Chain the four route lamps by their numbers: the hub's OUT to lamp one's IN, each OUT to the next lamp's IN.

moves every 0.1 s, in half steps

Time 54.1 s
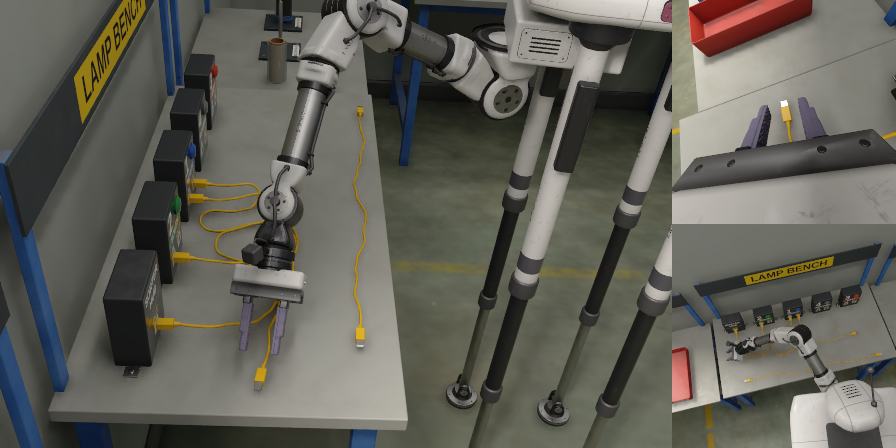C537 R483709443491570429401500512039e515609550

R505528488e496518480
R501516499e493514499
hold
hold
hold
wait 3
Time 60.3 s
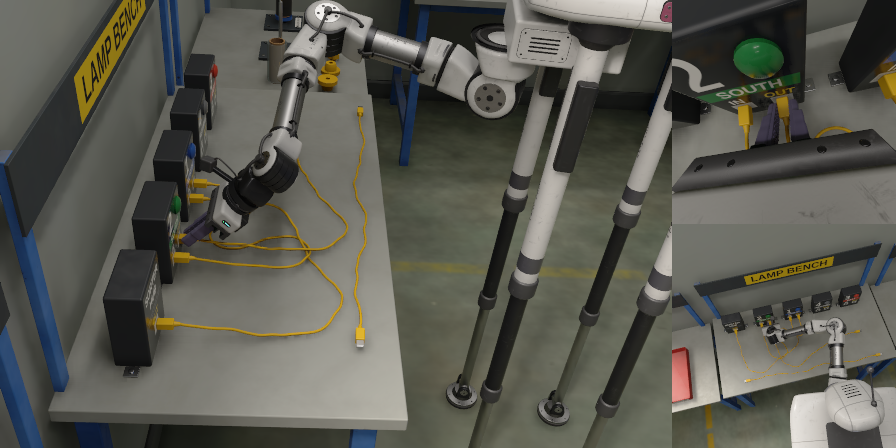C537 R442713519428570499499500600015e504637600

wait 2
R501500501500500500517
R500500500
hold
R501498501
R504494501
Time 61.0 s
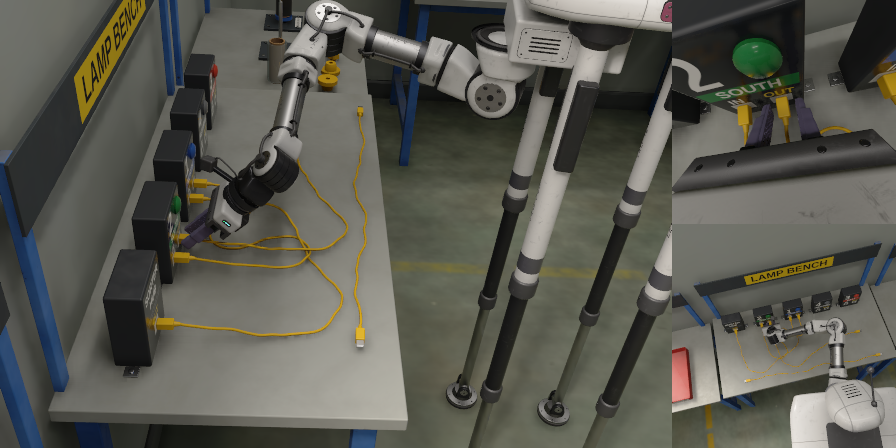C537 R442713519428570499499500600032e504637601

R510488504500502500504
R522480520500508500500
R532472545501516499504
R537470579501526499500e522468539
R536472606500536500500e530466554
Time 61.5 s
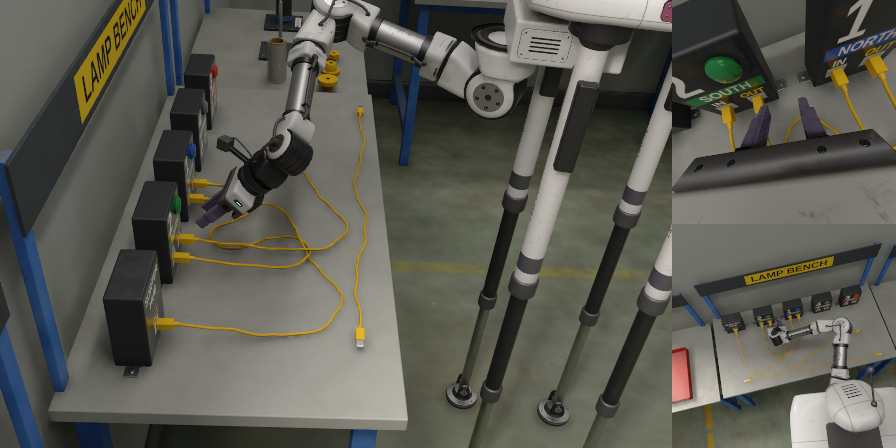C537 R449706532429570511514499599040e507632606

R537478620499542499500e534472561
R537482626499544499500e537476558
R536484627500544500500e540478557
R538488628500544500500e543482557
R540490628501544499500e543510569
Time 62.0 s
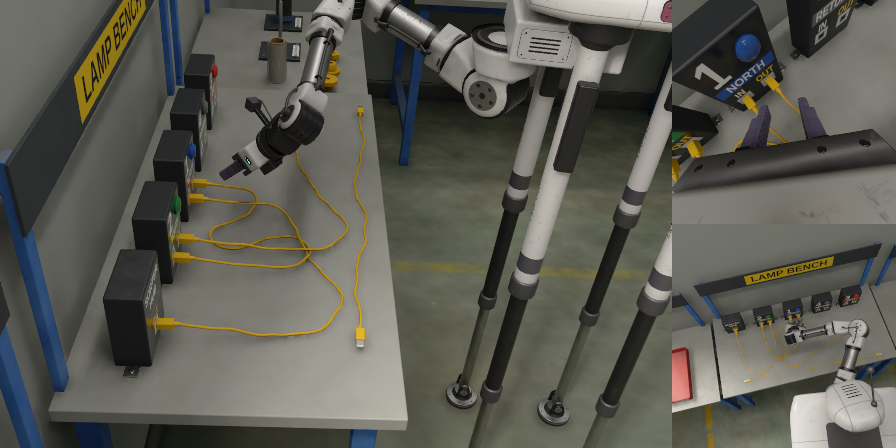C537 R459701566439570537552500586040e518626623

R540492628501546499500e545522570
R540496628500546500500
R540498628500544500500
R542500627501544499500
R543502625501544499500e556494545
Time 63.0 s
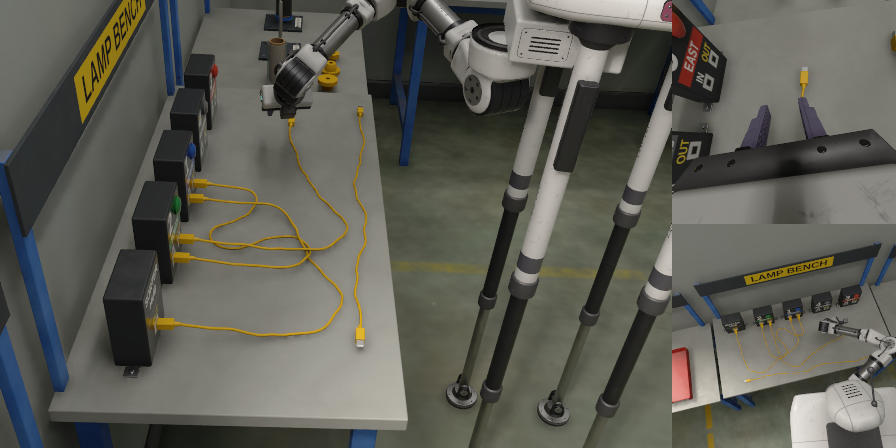C537 R481703635486570570598500519040e548628652

R540518611501540499500e541502521
R531530588499532499500e528516517
R521534560500522500500
R511530529
R503522508500504500500
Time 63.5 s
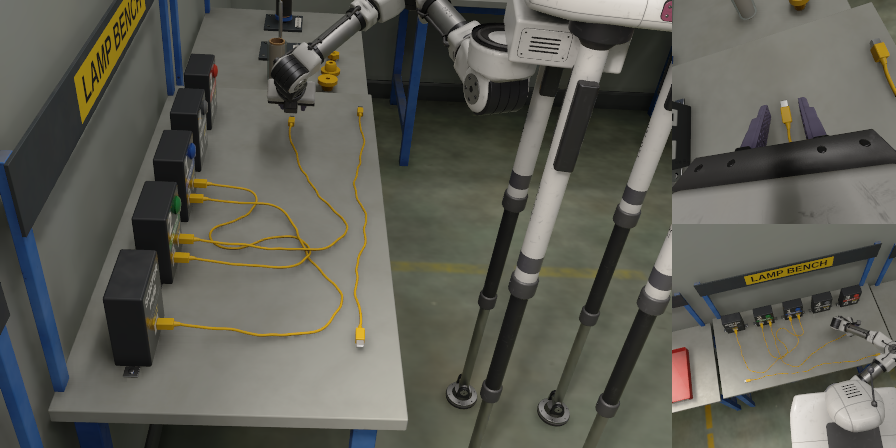C537 R487711652502571571600500497040e555631656

R500512500
hold
hold
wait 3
R499510501500498500496
R497522500500498500491
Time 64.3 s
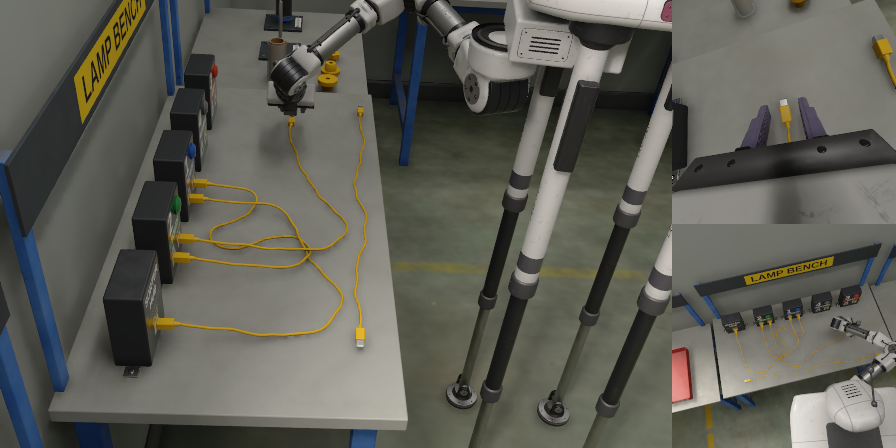C537 R487712652502571571600500497040e554633656

R496534499
R496538499
R497530500
R500518500
hold
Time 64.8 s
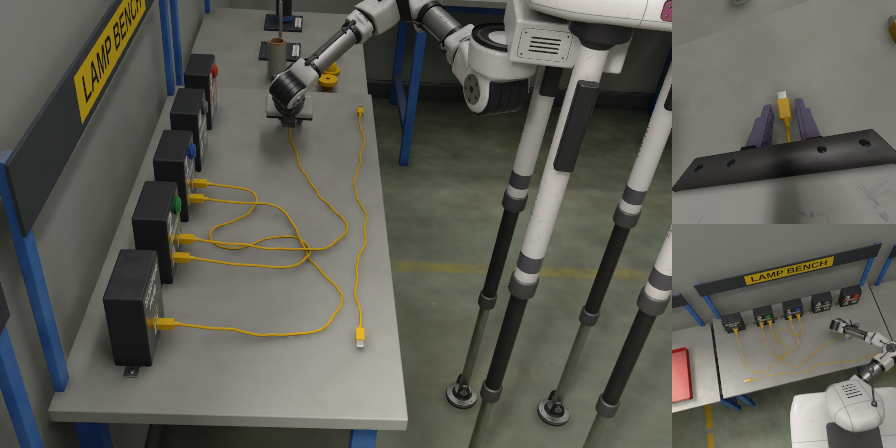C537 R486720652502571571600500498031e552638657

R500502500501498501469
hold
R499500501500500500500
hold
R500500500
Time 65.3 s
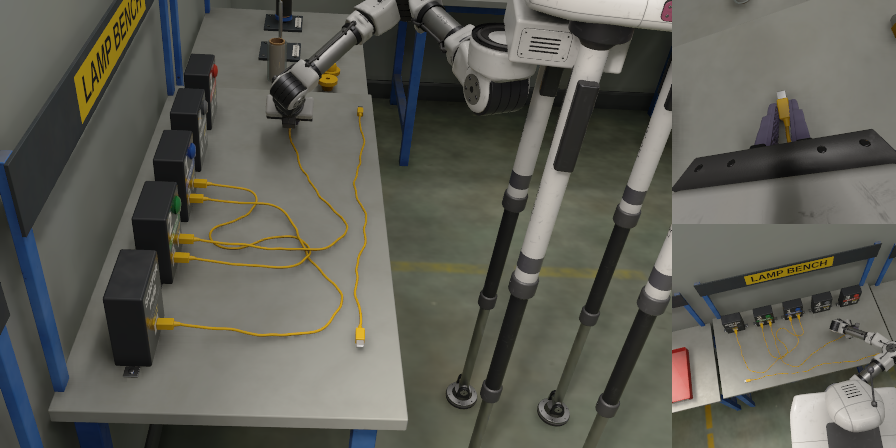C537 R486720653501570571600500498015e552638657

hold
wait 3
R500492500
R500482500500498500500
R492468500500488500500
R483458501500476500500e520460499
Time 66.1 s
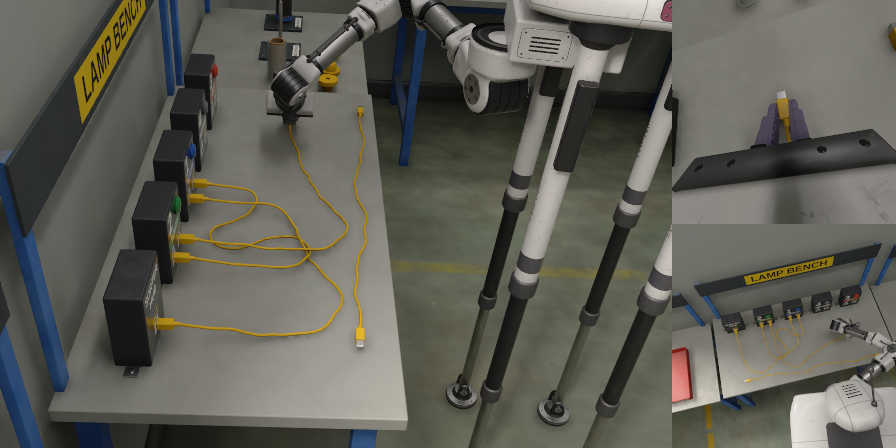C537 R485717652498570571600500502015e553635657

R473456500500462500500e530452500
R464458498500452500500
R460466499500446500500e550484513
R459472498500444500500e558504520
R460478496500442500500
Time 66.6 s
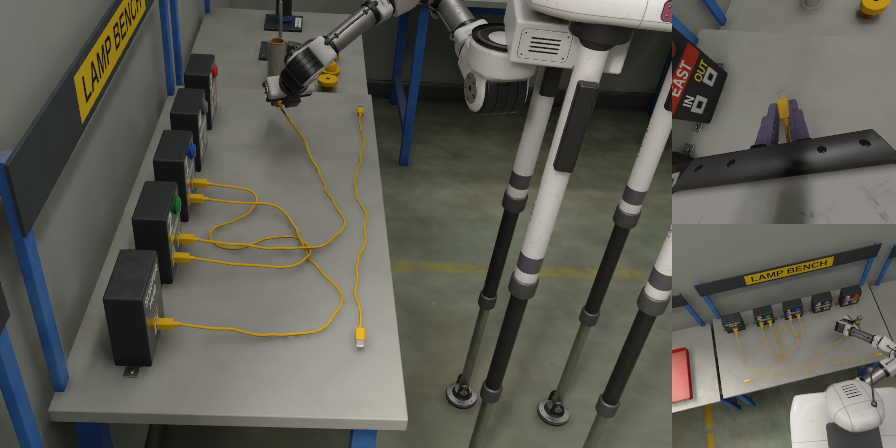C537 R476707652468571563589500545015e564628659

R462484495500442500500
R462490495500444503500
R461496492499444501500
R463502493500444500500
R464508492500444500500
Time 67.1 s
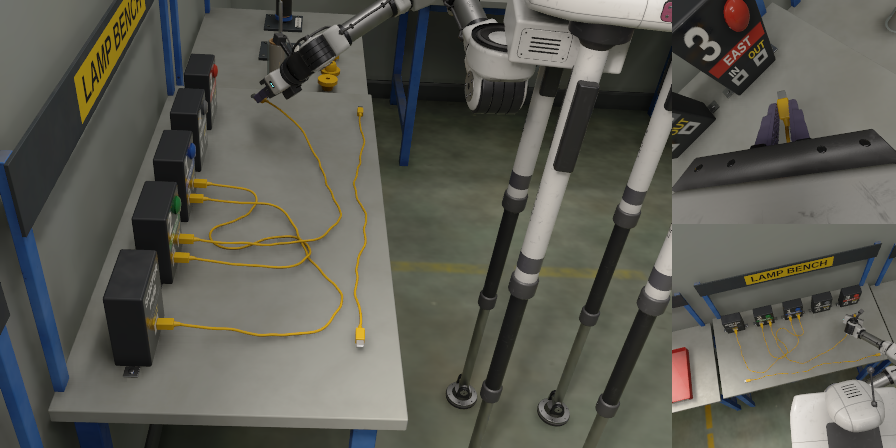C537 R465704650441571538554500584015e576626661

R466516490499442501500
R467520492500444500500e507498501
R464524492500448500500e490502499
R461526492500456500500e476502497
R460520496500470500500e467508497
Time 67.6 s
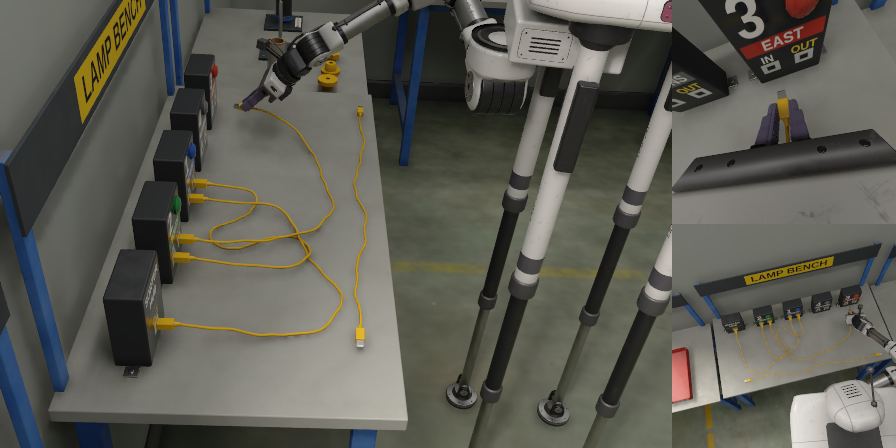C537 R456710647430571505507500600015e576627661

R459514498500484500500
R469508499500492500500
R479504500
hold
hold
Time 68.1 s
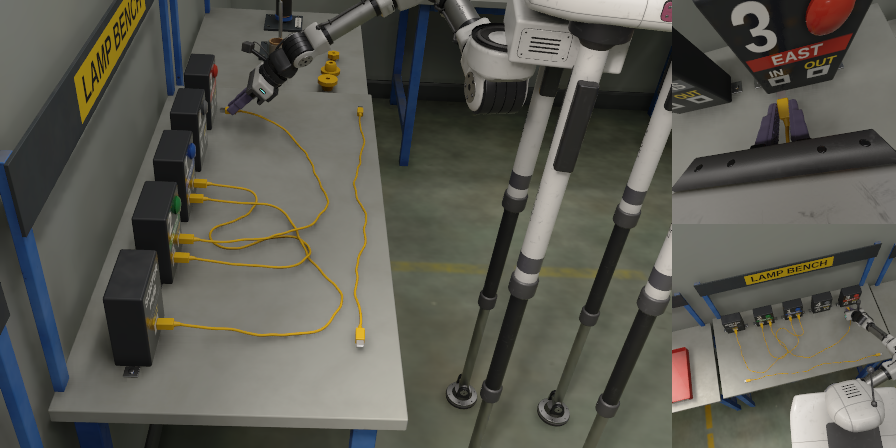C537 R448712647429571499499500600015e568627660

R500500500
hold
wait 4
R492502500500500503500
R484502499
R480502501
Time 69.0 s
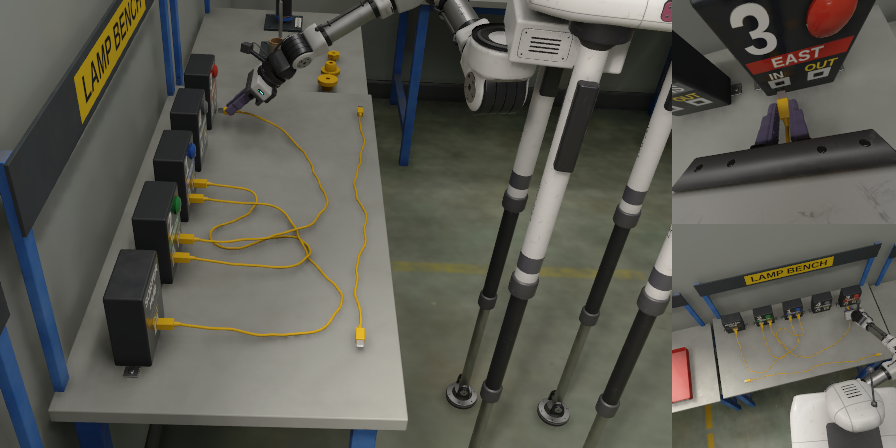C537 R447713647429570499499500600015e567629660

R479502500
R479502500
R482500500500502503500
R483500501
R477500501500500503500
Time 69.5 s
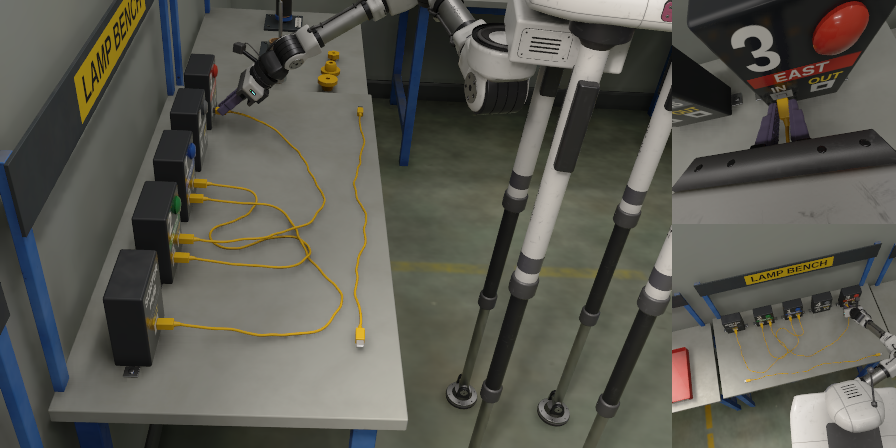C537 R442713647428569500500500600015e563630659

R477500501
R475502501502500504500
R480502501
R483502501
R493500502500500503500
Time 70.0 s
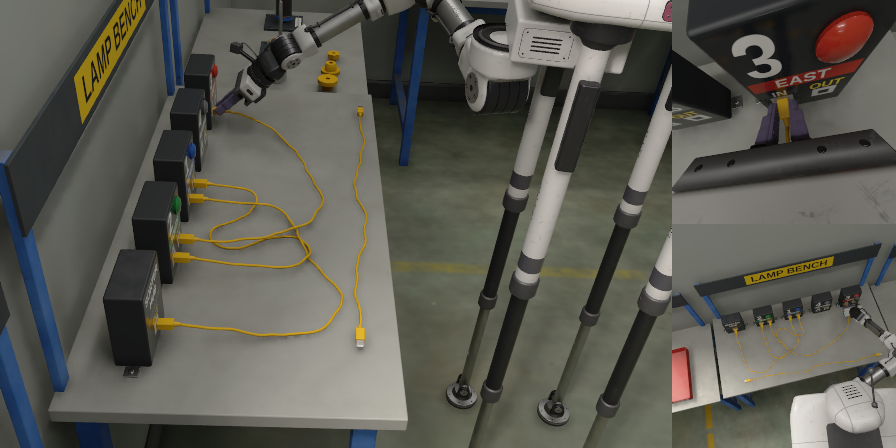C537 R440713647428569500499500600015e562630659

R501500501500500500500
R504500501
hold
hold
R501500499499500499517
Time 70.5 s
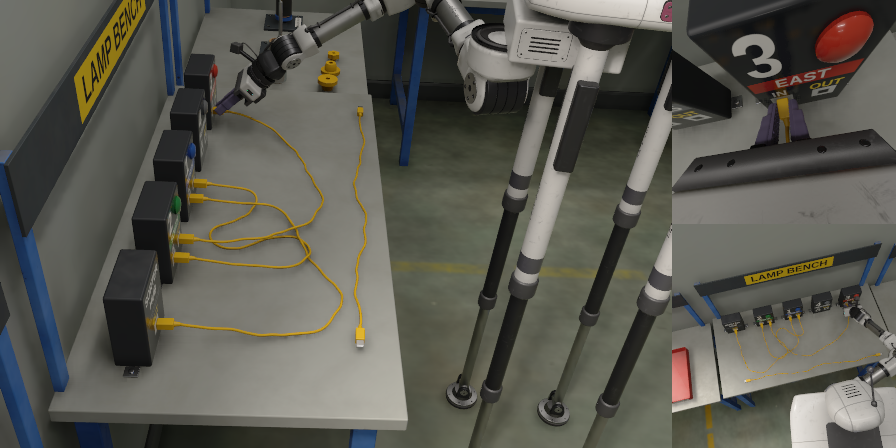C537 R440713647428569500499500600015e562630659

R500500500
R500500500
hold
R506494500
R516488501500502500505
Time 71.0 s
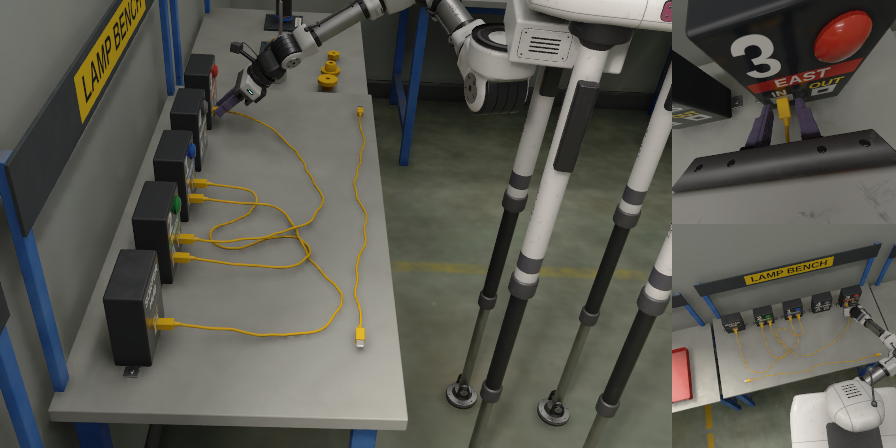C537 R441712647428570499499500600032e563629659

R537478507500512500500
R562470512500524500503
R585466520500538500500
R599468528499552499500
R608472533499560499500
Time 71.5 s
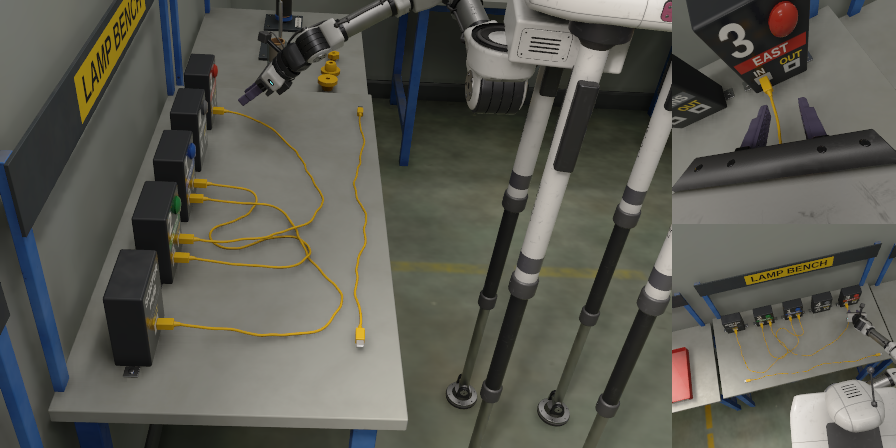C537 R459705651431570519527500596040e581630663

R612478534500562500500
R614486532500562500500
R615492531499562499500
R618498531500562497500
R619504529500562497500
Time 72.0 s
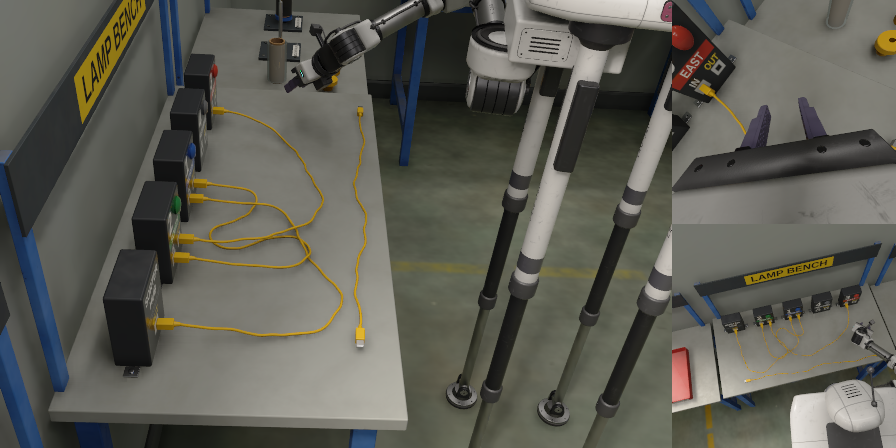C537 R490700660453570554575501566040e596628663

R620510528500562497500e527492494
R622514526497562497500e525496493
R620520525497562497500e525504496
R613528524500560497500
R592536518500548497500
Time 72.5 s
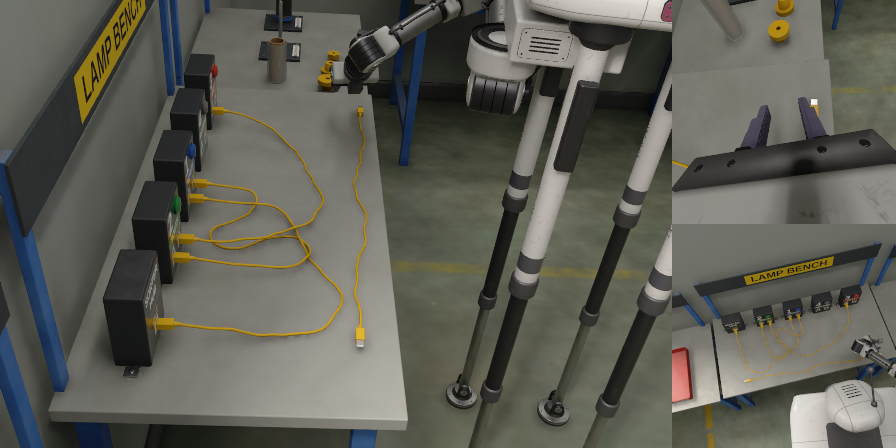C537 R522704668489570570599501515040e605629662

R564542512500534497500
R536536505499518499500
R513526501499508499500
R503514500
hold
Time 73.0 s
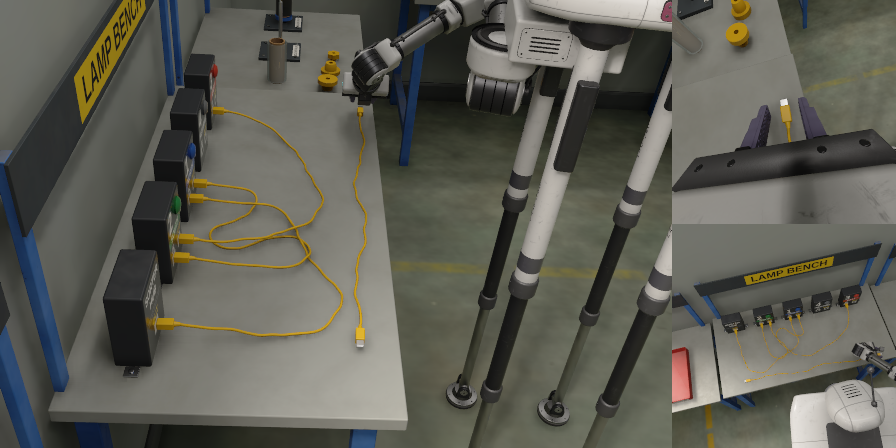C537 R531712670502571571600500498040e606634663

hold
hold
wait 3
R500510500500500500496
R497522500500500500491
R497532500
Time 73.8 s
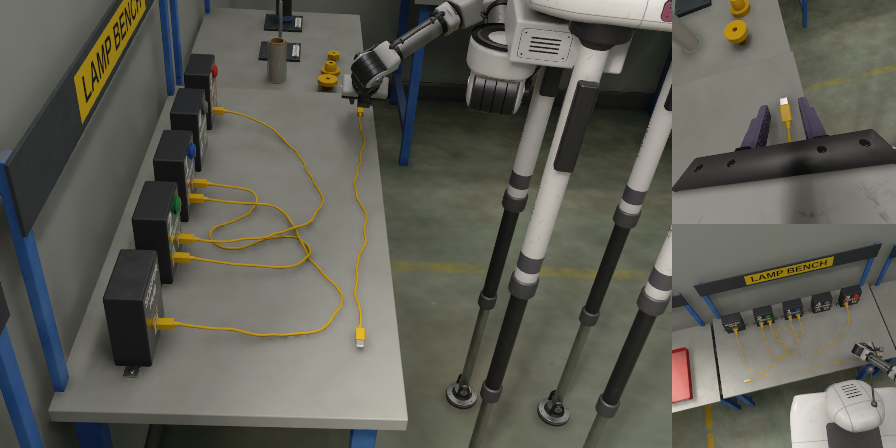C537 R531714670502571571600500498034e605636663

R499536499
R499528499
R499516499
hold
R500502500500500500469
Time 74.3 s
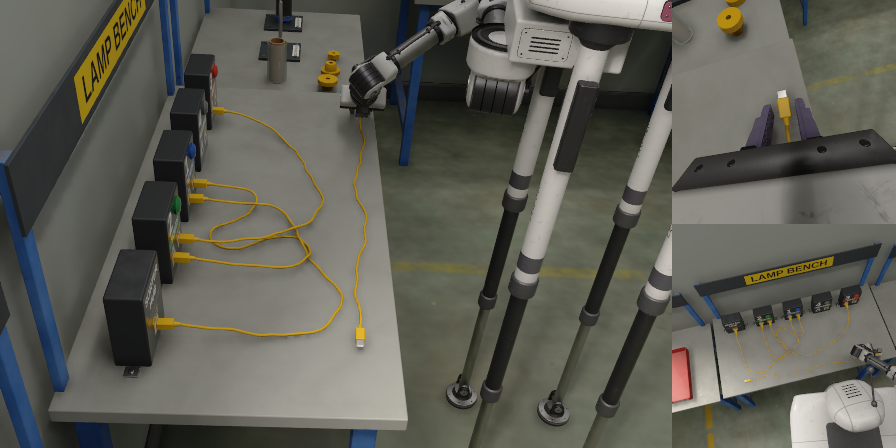C537 R530720670502571571600500498031e603640664

hold
R501500501
hold
hold
hold
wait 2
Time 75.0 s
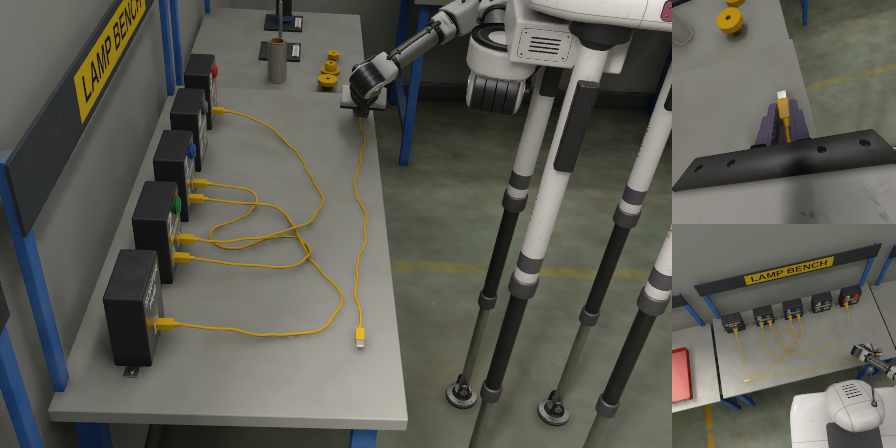C537 R531720670502571571600500498015e603640664

R497492500
R494482500500496500500
R480468501504488501500
R460456499510476501500
R436454499513462501500
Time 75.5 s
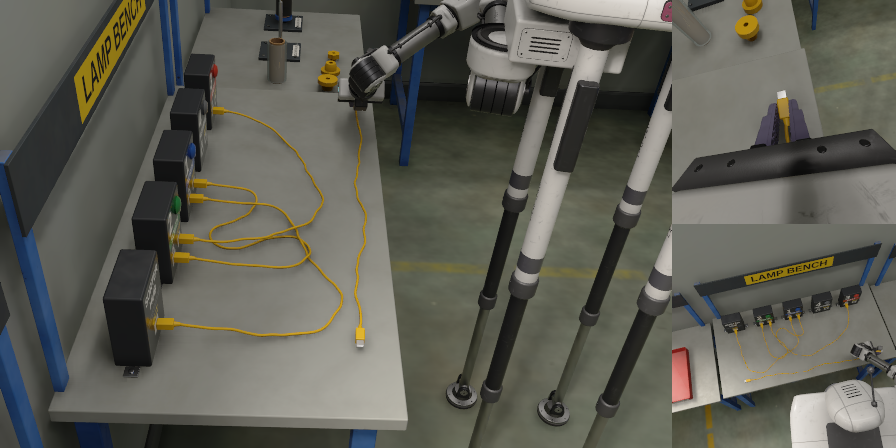C537 R526714670494568573600500507015e603635664

R418458498514452502500
R406464496513446504500
R403470494512444505500e490472493
R403476494510442507500
R402482492507442504500
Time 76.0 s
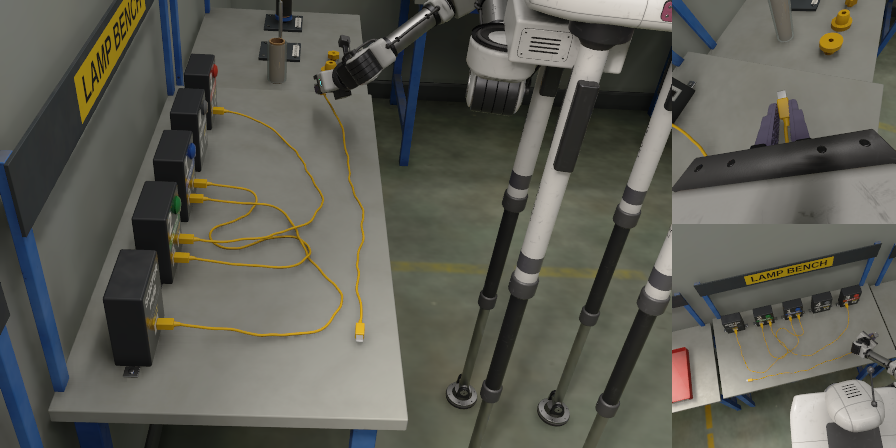C537 R501705668457559568584500554015e599627662

R403490491503442503500
R406496488500442500500
R409504488497442497500e490500502
R409512488495442493500e473502503
R410520486494442489500e446480497
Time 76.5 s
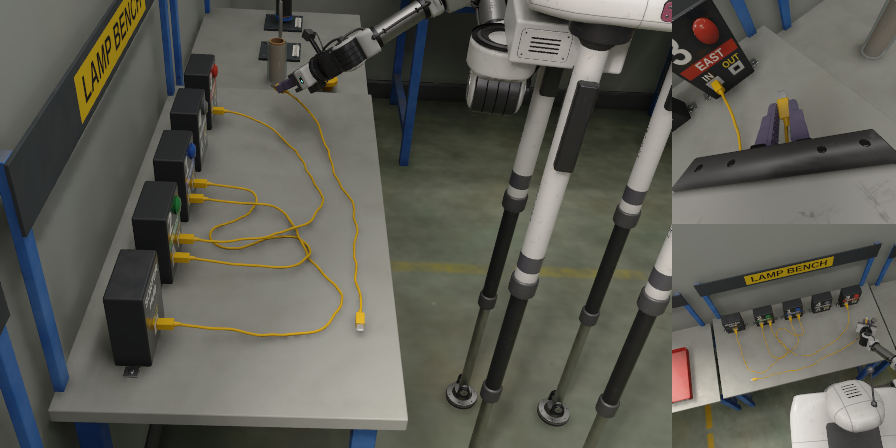C537 R475705664429561536544499590015e595626662

R416524486494444486500e419462489
R421526486496450486500e397448477
R429528487496456486500e367428453
R434520492498470490500
R439508499500484497500e387456443
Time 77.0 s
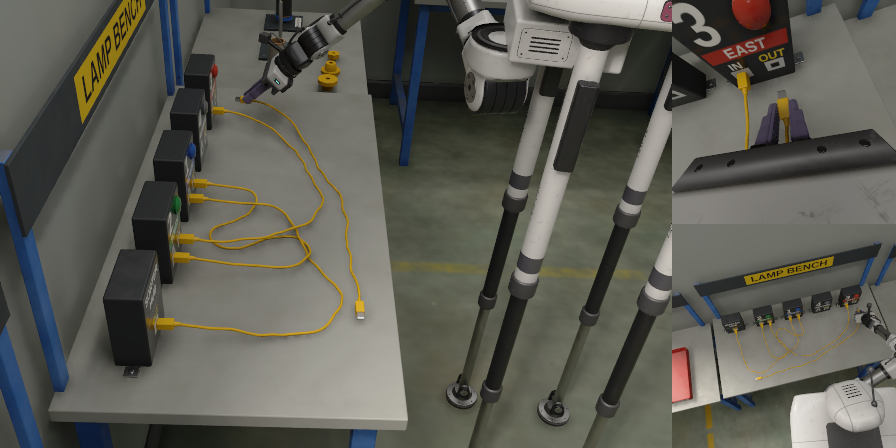C537 R455712661429570502503500600015e565612652

R457506499500492497500e427484464
R475504501e465498485
R489502501500500500500e487502496
R496500499
hold
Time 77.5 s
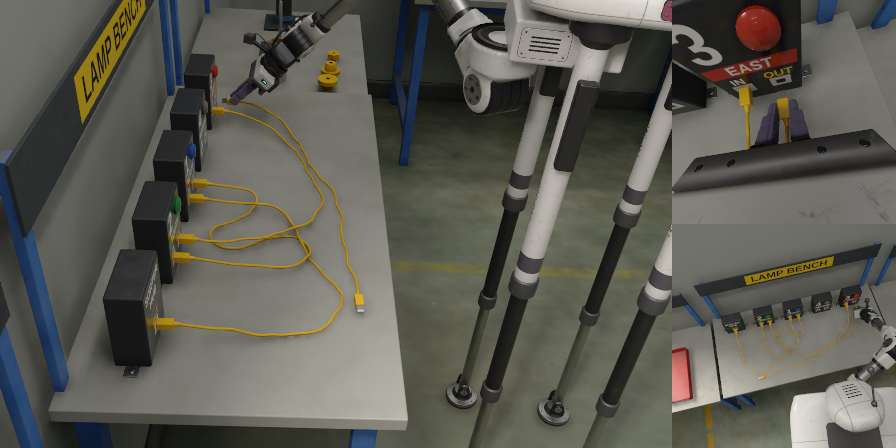C537 R448712660429571499499500600015e555610647

hold
hold
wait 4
R493500502
R485500502500500503500
R480500501
